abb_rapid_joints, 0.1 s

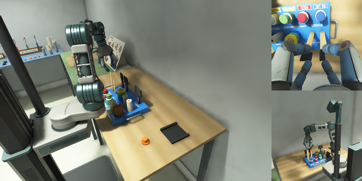R joints 20 -88 5 97 34 75 -7, 417 223 238, 13 -6 -99, 74 67 6, 44, tips 0 -31 157, 32 0 157, 0 32 157, -32 0 157. Torso joints 572. Base. Camera 132 -776 676, 35 77 -53, 88 -46 -8
MoveAbsJ [19.7,-87.5,5.4,97.3,34.2,75.0,-7.2], vmax, fine, tool0;
g_MoveTo 43.9;
Set_thumb [0.0,-31.3,157.2];
Set_index [31.6,0.0,157.0];
Set_middle [0.0,31.6,157.4];
Set_ring [-31.7,0.0,157.4];
Set_torso [572.3];
Set_base [0.0,0.0,0.0];

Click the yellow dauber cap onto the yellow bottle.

MoveAbsJ [15.5,-76.2,13.4,86.9,29.8,77.4,-16.3], vmax, fine, tool0;
g_MoveTo 44.4;
Set_thumb [0.0,-32.1,157.2];
Set_index [31.8,0.0,156.9];
Set_middle [0.0,31.2,157.6];
Set_ring [-32.0,0.0,157.9];
